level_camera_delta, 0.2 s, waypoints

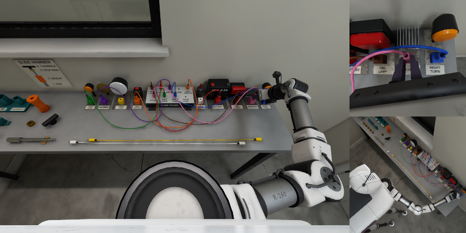R 449 580 539, -9 82 56, 98 -1 18, 13. Base. Head 0 55. Camera 1445, 0 82 57, 100 0 0

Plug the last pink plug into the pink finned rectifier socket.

R500509499500500500487 B500500500 E499500
